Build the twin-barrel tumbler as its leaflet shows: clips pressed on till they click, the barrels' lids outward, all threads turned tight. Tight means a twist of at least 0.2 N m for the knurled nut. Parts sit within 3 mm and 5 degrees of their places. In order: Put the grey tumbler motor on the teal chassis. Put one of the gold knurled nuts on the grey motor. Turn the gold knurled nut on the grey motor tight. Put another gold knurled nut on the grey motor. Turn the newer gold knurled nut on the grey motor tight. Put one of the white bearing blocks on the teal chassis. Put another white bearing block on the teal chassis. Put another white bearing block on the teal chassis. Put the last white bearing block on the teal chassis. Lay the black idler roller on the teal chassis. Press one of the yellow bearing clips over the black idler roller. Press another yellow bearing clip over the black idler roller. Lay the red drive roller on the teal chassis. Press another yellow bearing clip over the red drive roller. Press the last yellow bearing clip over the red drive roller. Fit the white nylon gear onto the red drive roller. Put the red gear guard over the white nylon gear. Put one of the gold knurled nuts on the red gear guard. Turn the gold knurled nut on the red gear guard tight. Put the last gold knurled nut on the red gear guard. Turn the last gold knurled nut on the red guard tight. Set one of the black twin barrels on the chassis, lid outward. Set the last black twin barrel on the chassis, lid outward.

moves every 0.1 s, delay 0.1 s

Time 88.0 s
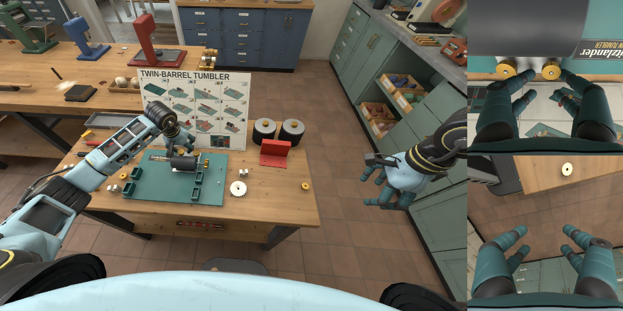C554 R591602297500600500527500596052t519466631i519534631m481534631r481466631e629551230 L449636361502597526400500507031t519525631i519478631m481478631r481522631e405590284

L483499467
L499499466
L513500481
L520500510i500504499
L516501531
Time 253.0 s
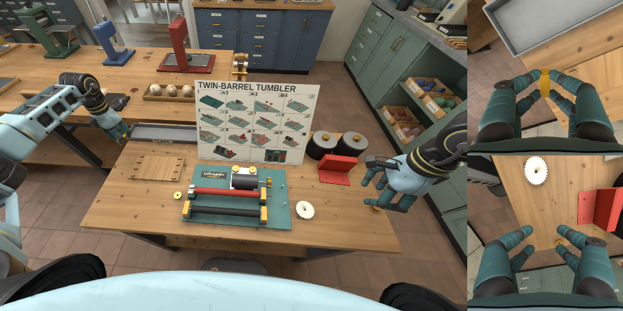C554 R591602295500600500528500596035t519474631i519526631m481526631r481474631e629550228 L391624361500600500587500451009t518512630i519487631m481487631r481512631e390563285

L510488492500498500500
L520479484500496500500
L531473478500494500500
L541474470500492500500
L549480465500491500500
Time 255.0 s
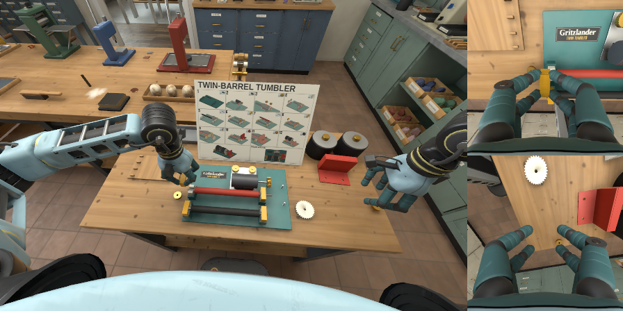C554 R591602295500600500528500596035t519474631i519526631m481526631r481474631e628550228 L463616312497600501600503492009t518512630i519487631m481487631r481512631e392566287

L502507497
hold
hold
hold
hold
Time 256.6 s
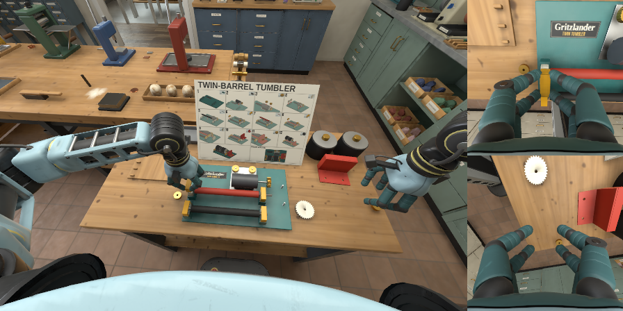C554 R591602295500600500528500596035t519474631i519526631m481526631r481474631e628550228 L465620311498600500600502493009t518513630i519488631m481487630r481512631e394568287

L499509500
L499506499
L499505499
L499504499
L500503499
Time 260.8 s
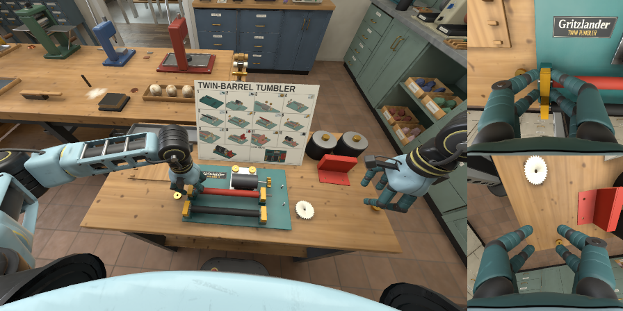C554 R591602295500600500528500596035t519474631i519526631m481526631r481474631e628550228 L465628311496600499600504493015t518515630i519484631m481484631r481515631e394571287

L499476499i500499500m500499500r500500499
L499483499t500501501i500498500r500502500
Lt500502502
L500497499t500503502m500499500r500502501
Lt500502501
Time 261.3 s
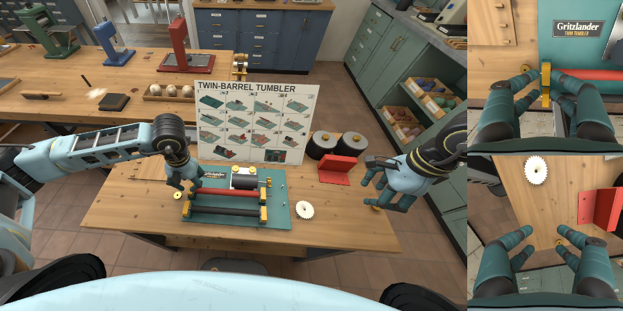C554 R591602295500600500528500596035t519474631i519526631m481526631r481474631e628550228 L465621311496600499600504493017t518516631i519483631m481484631r481516630e394568287

Lm500499500
Lr500501500
R499499499499504501500t500499501i500501500m500501500 L497496499
R498499499498511502500 L493490499
R497500500496521503500t500499500r500499500 L484481498
R496500500495530504500t500499500i500501500m500501500 L472472497500500499500
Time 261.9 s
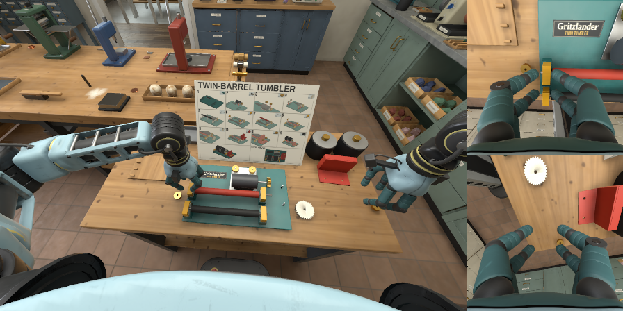C554 R591602295499600499532501595037t519474631i519526631m481526631r481474631e628550229 L464620311496600499600504493018t518517631i519483631m481483631r481518631e394567287

R495500500493537505500i500502500m500502500r500498500 L459469496
R494500500492540505500t500499500 L447469495500500498500
R494501500491541504500t500499500 L440472495
R493501500490541504500t500499500 L437474495500500499500
R493502500489541503500t500498500i500501500m500501500r500499500 L438477495500500499500
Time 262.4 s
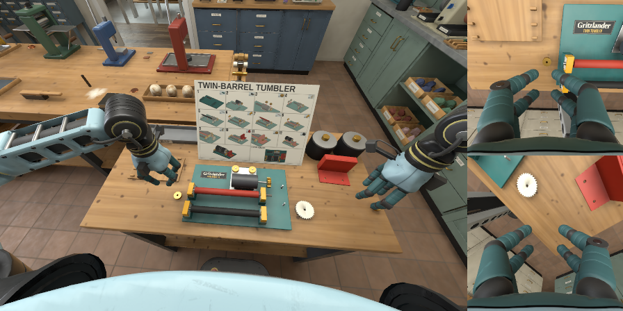C554 R589602295490599492574513566039t519472631i519528631m481528631r481472631e629550231 L447608310498600500600502493018t518517631i519483631m481483631r481518631e382559273

R494502500489540503500 L440481495
R494503500488540502500t500498500i500502500m500502500r500498500 L448488495500500499500
R494503500487540501500 L459497496
R493504501485540501500t500498500i500502500m500502500r500498500 L474503497
R493504501484539500500t500499500
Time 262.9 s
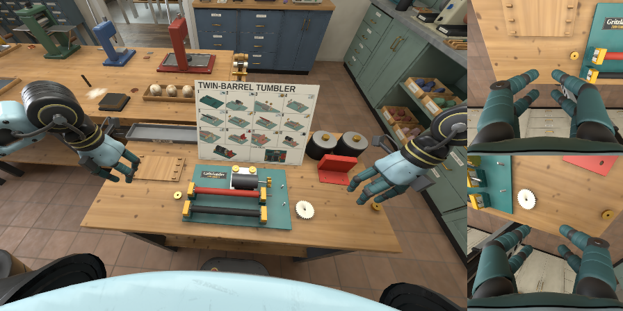C554 R586603296479596484597523510043t519470631i519529631m481529631r481471631e629551235 L424601308501600500600499493018t518517631i519483631m481483631r481518631e374549250

R493505501483539500500t500498500i500502500m500502500r500498500 L495502499
R493505500483538500500t500499500
R493505500483538500500t500498500i500502500m500502500r500498500
R492505500482538500500t500499500
R492505500481537499500t500499500i500502500m500502500r500498500
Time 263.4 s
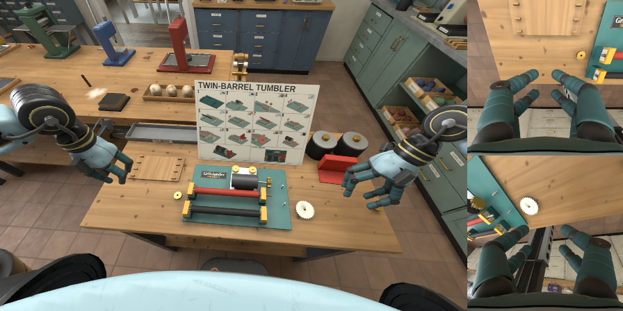C554 R583606296467591476586518451047t519468631i519531631m481531631r481469631e629551238 L421602308500600500600500493018t518517631i519483631m481483631r481518631e374548247

R492506500480537499500t500499500
R493506500479537498500t500498500i500502500m500502500r500498500
R493506500478536497500
R492505500477535496500i500502500m500502500r500498500
R492505500477534495500
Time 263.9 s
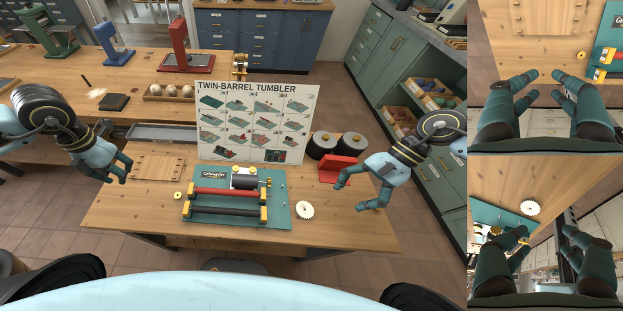C554 R579608296454584471547495412051t519466631i519533631m481533631r481467631e628552240 L421602308500600500600500493018t518517631i519483631m481483631r481518631e374548248

R492505500476534495500t500499500i500502500m500502500r500498500
R492506500475533495500
R492506500474532494500t500498500i500502500m500502500r500498500e499501510
R493506501473532494500e498500510 Le500503500
R493506501472531494500t500498500i500502500m500502500r500498500
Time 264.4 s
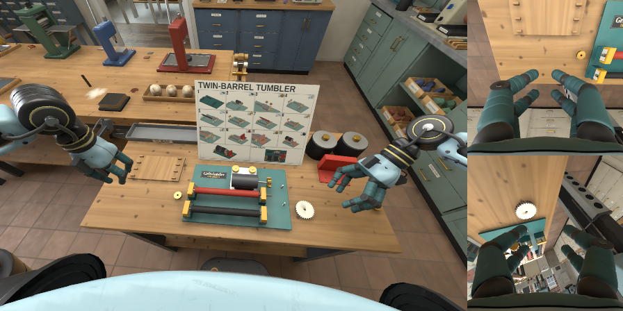C554 R575610297445577467499460408054t519465631i519535631m481535631r481465631e628554243 L421602308500600500600500493018t518517631i519483631m481483631r481518631e374548248

R493506501471530494500
R493506500469528493500t500498500
R493506500469527493500t500499500i500501500m500501500r500499500
R493506500468527494500t500498500i500502500m500502500r500498500
R493506500468527494500t500499500
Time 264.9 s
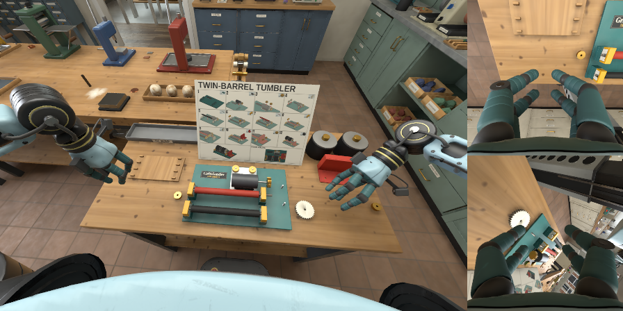C554 R572613297437567461460429443058t519463631i519537631m481537631r481463631e627555248 L421602308500600500600500493018t518517631i519483631m481483631r481518631e374548248

R493506500468527494500t500498500i500502500m500502500r500498500
R493506499468527494500t500499500
R493506499468527494500t500498500i500502500m500502500r500498500
R493506499468526494500t500499500
R493506500468526494500t500498500i500502500m500502500r500498500
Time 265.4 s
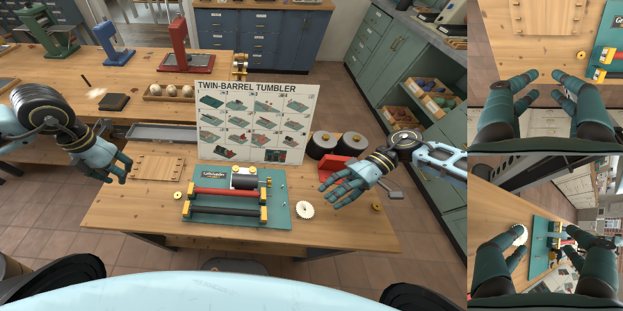C554 R569615297426554460441419500062t519461631i519539631m481539631r481461631e626557250 L421602308500600500600500493018t518517631i519483631m481483631r481518631e374548247

R493507500467525494500
R493507499466524494500m500502500r500498500
R494508499465522494500i500501500
R494509499464520494500t500499500i500502500
R493511500463518494500r500499500e496504512
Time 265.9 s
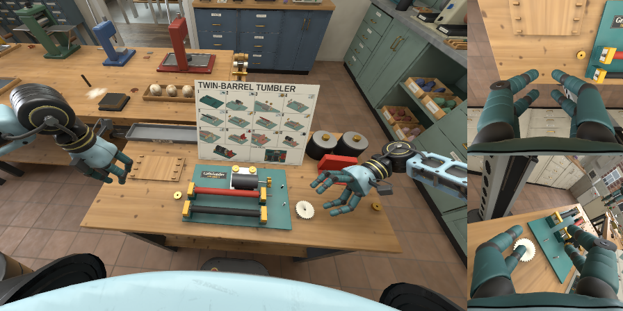C554 R566618298417543464445440557066t519459631i519541631m481541631r481459631e626559251 L421602308500600500600500493018t518517631i519483631m481483631r481518631e374548248

R493512500462517494500t500498500i500502500m500502500r500498500
R493512500461516494500
R495514500466513495500
R496517499475509496500
R498516499485506498500
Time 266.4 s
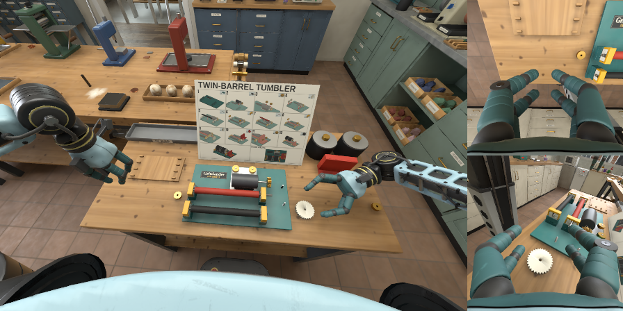C554 R563622298411530465460487591069t519457631i519543631m481543631r481457631e624561256 L421602308500600500600500493018t518517631i519483631m481483631r481518631e374548247

hold
R499504499
hold
hold
hold
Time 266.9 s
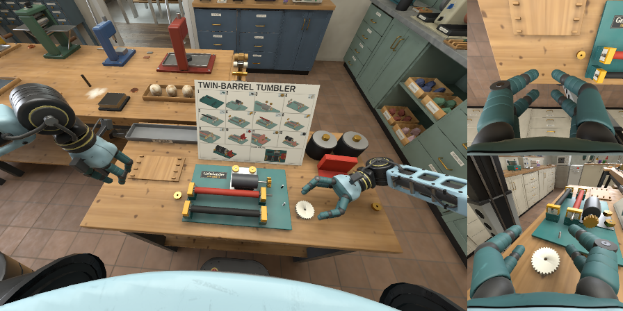C554 R562627298410527466464500593070t519457631i519543631m481543631r481457631e623563258 L421602308500600500600500493018t518517631i519483631m481483631r481518631e374548247

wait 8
R499506499
R498514499
R498522499
R498525500
R499525500
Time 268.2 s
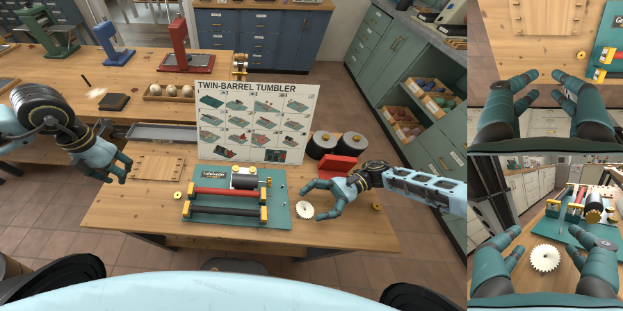C554 R562631298410527466464500593070t519457631i519543631m481543631r481457631e622565260 L421602308500600500600500493018t518517631i519483631m481483631r481518631e374548247

R500521499
R500514499
hold
hold
hold
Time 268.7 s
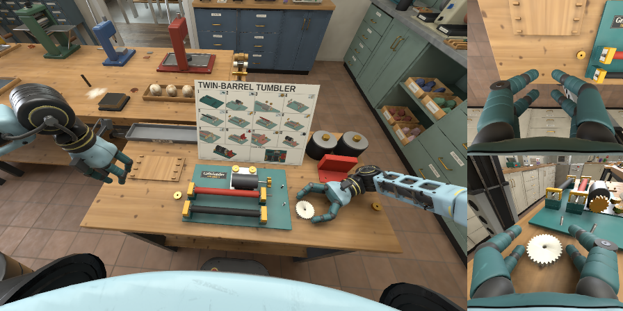C554 R562638298410527466464500593070t519457631i519543631m481543631r481457631e619569263 L421602308500600500600500493018t518517631i519483631m481483631r481518631e374548247

Rt500505500i500495500m500496500r500505500
hold
Rt500505500i500495500m500496500
Rt500505500i500495500m500495500r500505500
Rt500505500i500495500m500495500r500505500
Rt500505500i500495500m500495500r500505500
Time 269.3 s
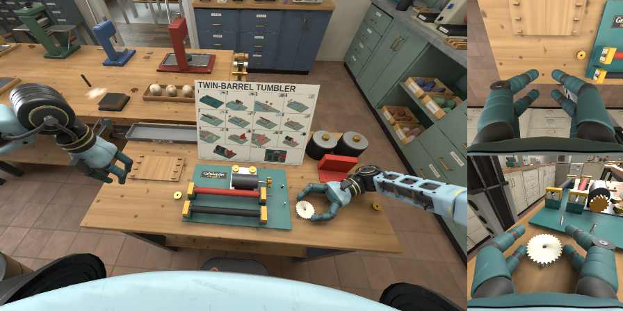C554 R562638298410527466464500593057t519464631i519537631m481538631r481463631e619569263 L421602308500600500600500493018t518517631i519483631m481483631r481518631e374548247

Rt500505500i500495500m500495500r500505500
Rt500505500i500495500m500500499r500501500
Rt500505500i500495500
Rt500505500i500495500
Rt500505500i500495500
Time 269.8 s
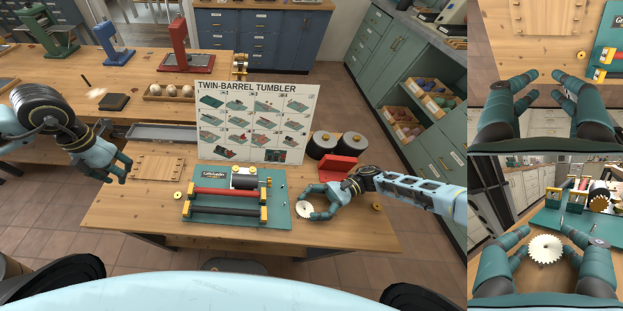C554 R562638298410527466464500593043t519471631i519530631m481537631r481465631e619569263 L421602308500600500600500493018t518517631i519483631m481483631r481518631e374548247

Rt500505500i500495500m500500501
Rt500505500i500495500
Rt500505500i500495500
Rt500505500i500495500
Rt500505500i500495500
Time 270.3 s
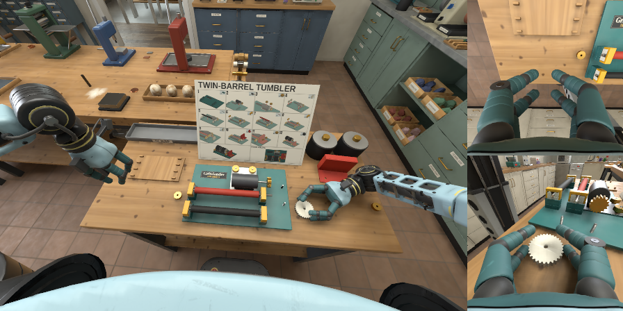C554 R562638298410527466464500593028t519479631i519523631m481537631r481465631e619569263 L421602308500600500600500493018t518517631i519483631m481483631r481518631e374548247

Rt500505500i500495500
Rt500505500i500495500
Rt500505500i500495500
Rt500505500i500495500
Rt500505500i500495500
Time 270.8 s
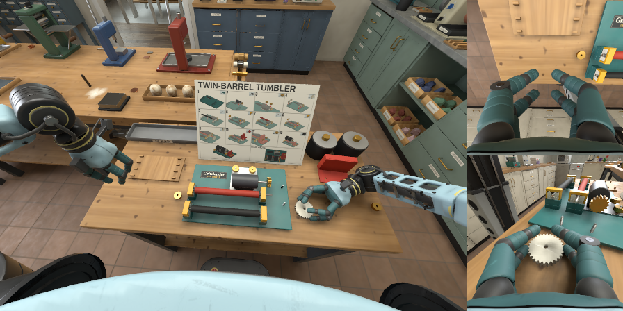C554 R562638298410527466464500593014t519486631i519516631m481537632r481465631e619569263 L421602308500600500600500493018t518517631i519483631m481483631r481518631e374548247

Rt500505500i500495500
Rt500505500i500495500
Rt500505500i500495500
Rt500504500i500495500
Ri500495500
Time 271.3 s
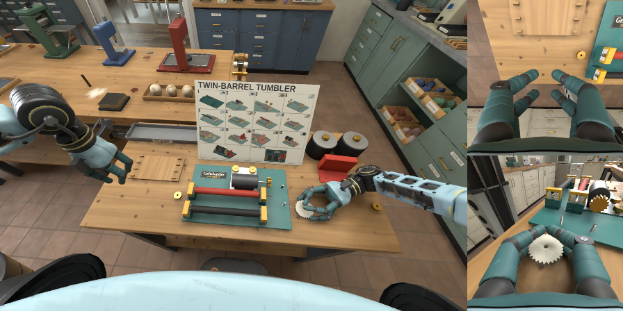C554 R562638298410527466464500593000t519494631i519509631m481537632r481465631e619569263 L421602308500600500600500493018t518517631i519483631m481483631r481518631e374548247

Ri500499499m500498499r500502499
Rt500507496i500491495m500489498r500511498
Rt500504498i500496497m500494499r500506499
Ri500496498
Rm500496500
hold
hold
Rt500502499
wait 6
Ri500496499
hold
Rt500502499
hold
Ri500497498
hold
hold
hold
hold
hold
R500498499
R500492499
R500484499
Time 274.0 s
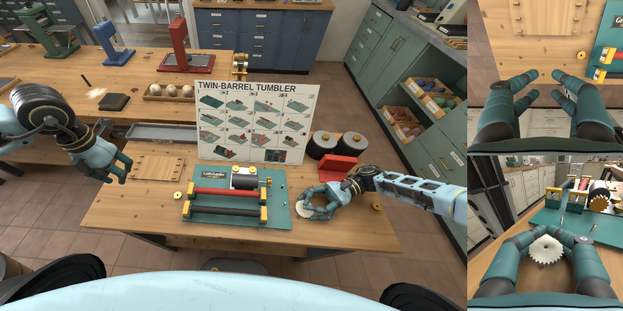C554 R562638298410527466464500593000t519495631i519508630m481536631r481466631e619569263 L421602308500600500600500493018t518517631i519483631m481483631r481518631e374548247

R500473498
R500465498
R500465499 L500499499
R500471499
R500482499
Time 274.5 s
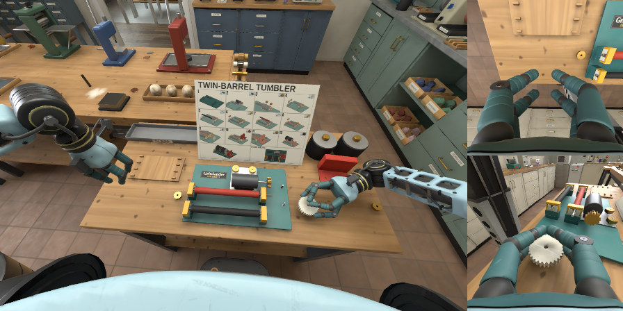C554 R562628298410528466465499594000t519495631i519508630m481536631r481466631e622564258 L421602308500600500600500493018t518517631i519483631m481483631r481518631e374548247

hold
hold
hold
hold
hold
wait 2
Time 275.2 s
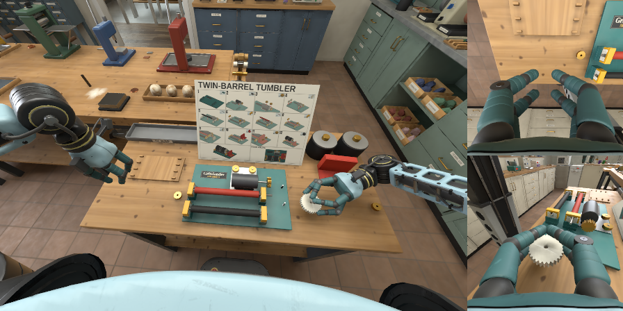C554 R562623298410528466464500593000t519495631i519508630m481536631r481466631e623562257 L421602308500600500600500493018t518517631i519483631m481483631r481518631e374548248

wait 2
B498500500
B489501500
B474501500
L499499495501500500500 B459502501
B448502501
B443503500
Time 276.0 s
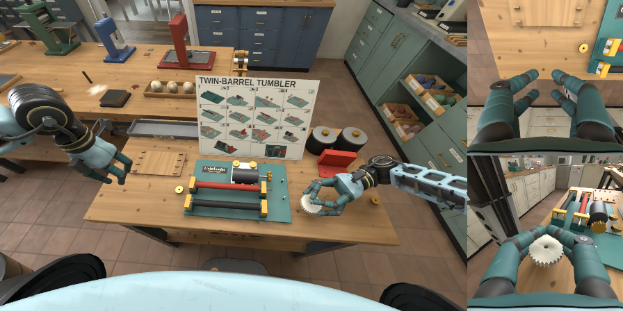C555 R562624296410527466464500593000t519495631i519508630m481536631r481466631e624562253 L421602306500600499600500493018t518517631i519483631m481483631r481518631e373548244

B445503500
B453502500
B466501501
B483501500
hold
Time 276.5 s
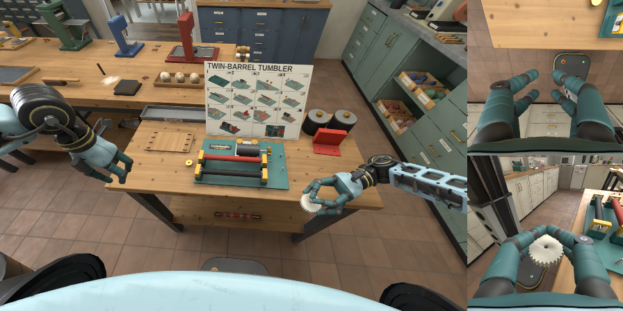C554 R562623299410528466464499593000t519495631i519508630m481536631r481466631e624562259 L421602309500600500600500493018t518517631i519483631m481483631r481518631e374549250

hold
hold
hold
hold
hold
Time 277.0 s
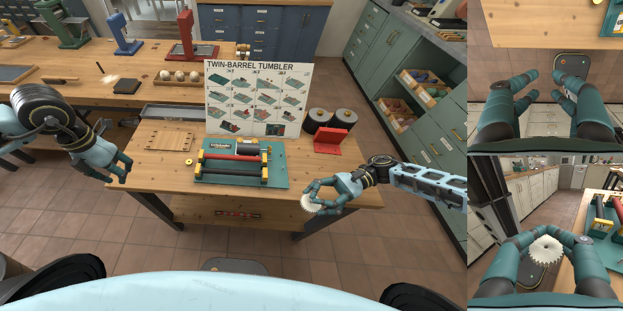C554 R562624298410527466464500593000t519495631i519508630m481536631r481466631e623562256 L421602308500600500600500493018t518517631i519483631m481483631r481518631e374548246

hold
R500500501
hold
hold
L500499498
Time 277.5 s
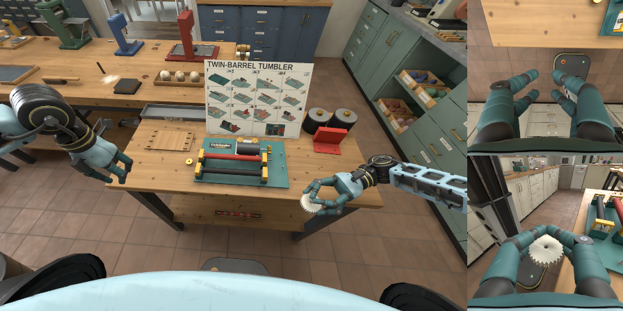C554 R562623298410527466464500593000t519495631i519508630m481536631r481466631e623562257 L421602308500600500600500493018t518517631i519483631m481483631r481518631e374548247

hold
hold
hold
hold
hold
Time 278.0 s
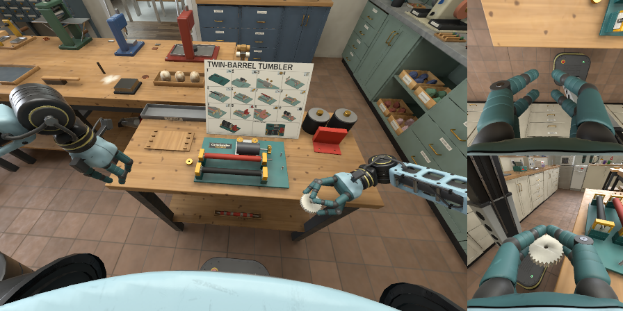C554 R562623298410528466464500593000t519495631i519508630m481536631r481466631e623562257 L421602308500600500600500493018t518517631i519483631m481483631r481518631e374548247

hold
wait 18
R499496501507498500500
R498492503515497499500
R496488506526494498500
R494485508533492497500
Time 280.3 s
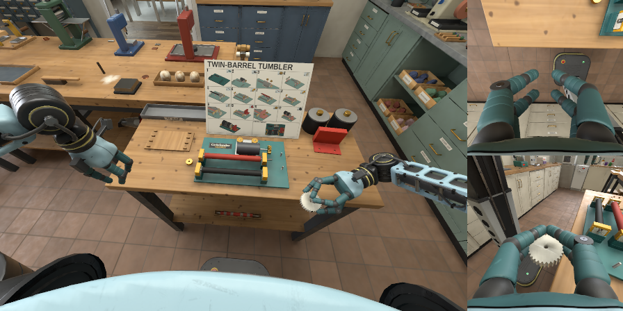C554 R561622299411531467462491592000t519495631i519508630m481536631r481466631e624562256 L421602308500600500600500493018t518517631i519483631m481483631r481518631e374548247

R493484509538489497500
R493484510539488496500
R493486511539486496500
R492487512538485495500
R491489513538484495500
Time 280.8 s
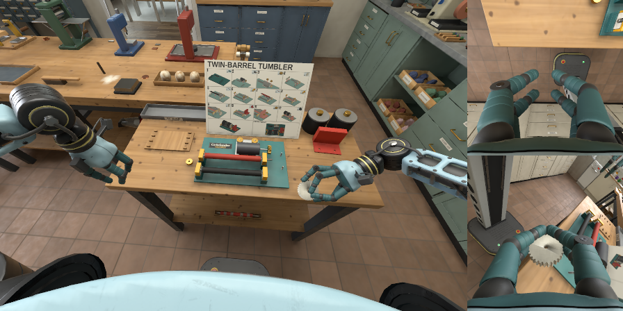C554 R559617304418552475447448567000t519495631i519508630m481536631r481466631e626557251 L421602308500600500600500493018t518517631i519483631m481483631r481518631e374548247

R491490514537483494500
R491491514536483493500
R490491514536482492500
R490492514535481491500
R490492514535480490500
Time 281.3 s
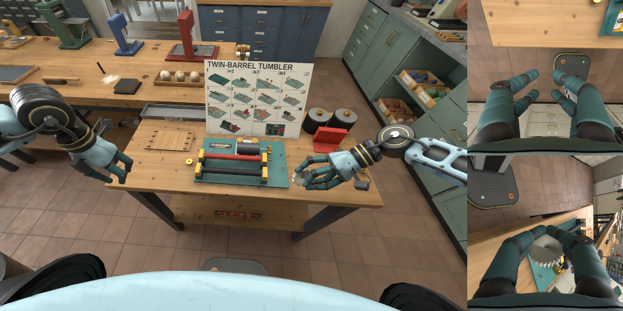C554 R555613310429569489430431517000t519495631i519508630m481536631r481466631e627555250 L421602308500600500600500493018t518517631i519483631m481483631r481518631e374548247

R491492514534479489500
R490492513533478489500
R491492513532477487500e498493509
R491492513531476486500
R491492513530476485500
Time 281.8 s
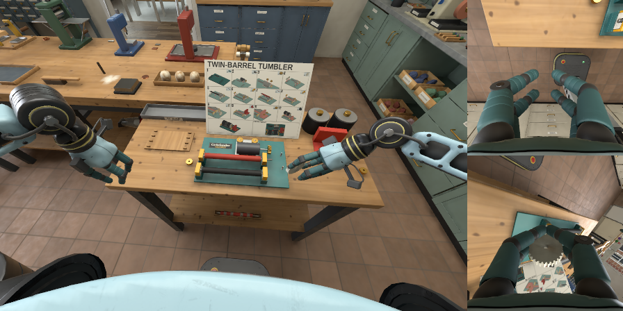C554 R551611317442582505423448462000t519495631i519508630m481536631r481466631e626554251 L421602308500600500600500493018t518517631i519483631m481483631r481518631e374548247

R491493512529476484500
R491493512528476483500
R491493512528476482500
R491493512528475482500
R491494512528475482500
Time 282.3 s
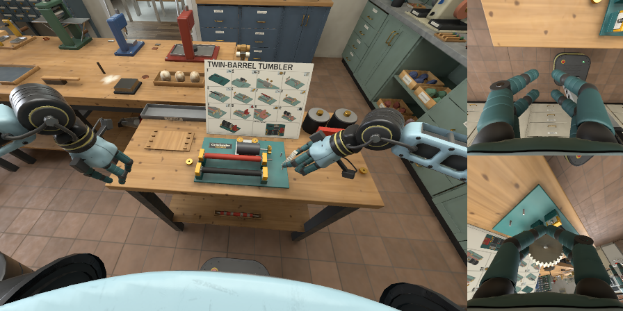C554 R548608323458588523437490423000t519495631i519508630m481536631r481466631e625552256 L421602308500600500600500493018t518517631i519483631m481483631r481518631e374548247

R491496511526475481500
R491499511525475479500
R492502511523475477500
R492506510522476477500
R494511508517482481500e492499517
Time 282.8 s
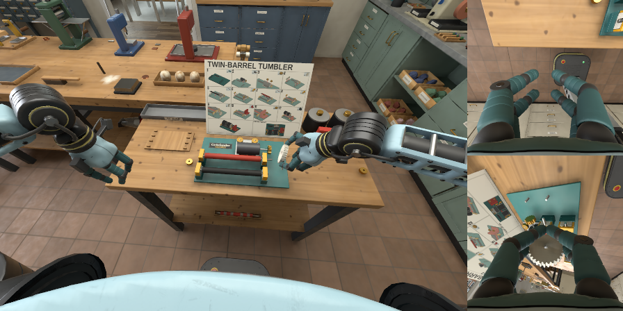C554 R544608329472586542474536410000t519495631i519508630m481536631r481466631e623551261 L421602308500600500600500493018t518517631i519483631m481483631r481518631e374548247

R496514504511488487500i500496499e494500512
R498511502506494493500e496500508
R500506500e498503503
hold
hold
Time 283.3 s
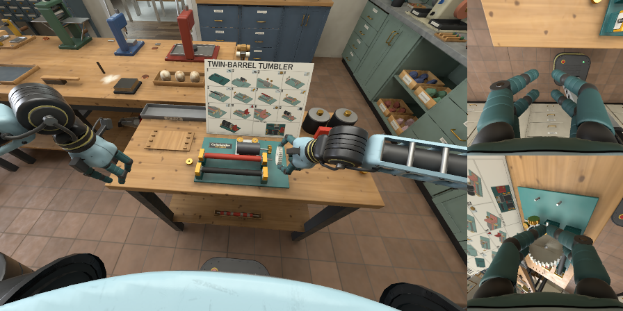C554 R543612331478584550494550414000t519495631i519508631m481536631r481466631e621551266 L421602308500600500600500493018t518517631i519483631m481483631r481518631e374548247

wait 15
Rt500501499
Ri500497499
R501502500
R502508503t500502499
R504517507500499500500
R506526511500499501500
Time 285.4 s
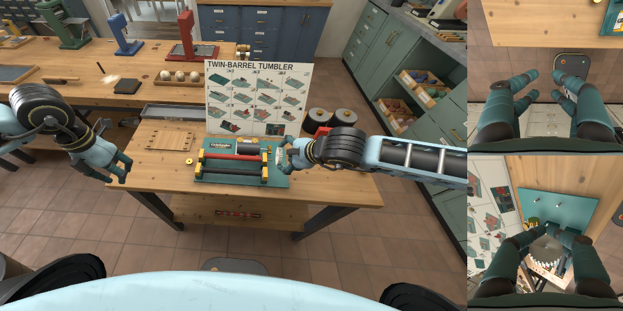C554 R544613332478584550494550414000t519495631i519508631m481536631r481466631e620552266 L421602308500600500600500493018t518517631i519483631m481483631r481518631e374548247

R507532515
R508535516501499502500
R508535516
R506530513501499501500
R504522510500499501500e495506507
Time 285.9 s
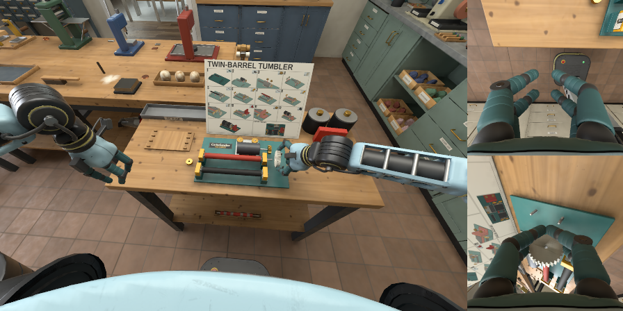C554 R546627338476583550494550414000t519495631i519508631m481536631r481466631e619557268 L421602308500600500600500493018t518517631i519483631m481483631r481518631e374548247

R500513506e495503507
R497506503e496501506
R497502500e497501504
Re499500502
hold
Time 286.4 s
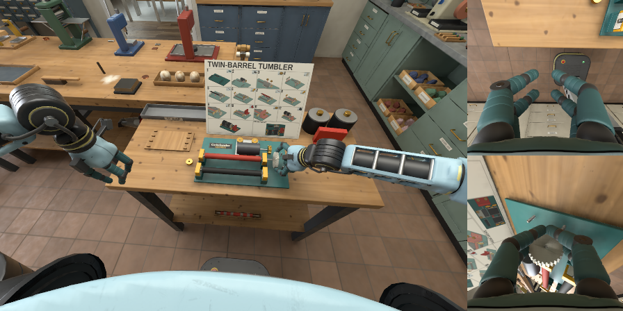C554 R546632341475583549495550413000t519495631i519508631m481536631r481466631e617559271 L421602308500600500600500493018t518517631i519483631m481483631r481518631e374548247

Rt500503499
Ri500497499
hold
hold
Rt500502499
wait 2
R499499500
R497499500
R497499500
R497500500
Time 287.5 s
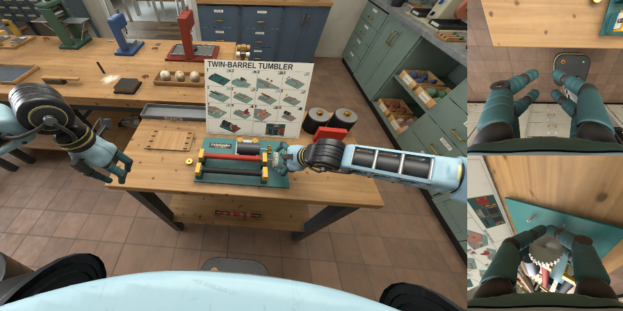C554 R545632341475583549495550413000t519495630i519508631m481536631r481466631e617559271 L421602308500600500600500493018t518517631i519483631m481483631r481518631e374548247

R498500500
hold
R499499499
hold
hold
R500499498
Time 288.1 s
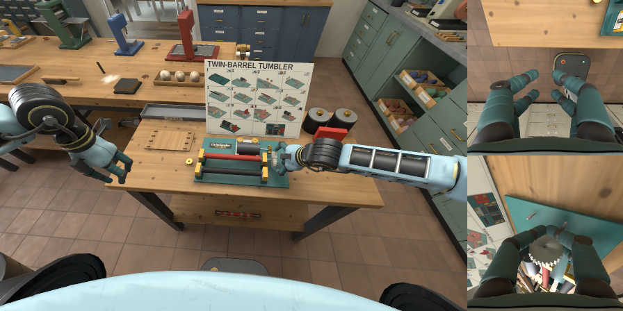C554 R544632341475583549495550413000t519495630i519508631m481536631r481466631e616559272 L421602308500600500600500493018t518517631i519483631m481483631r481518631e374548247

R500500498
hold
R500500499
hold
R499499500
R498499499
R498499499
R498499499
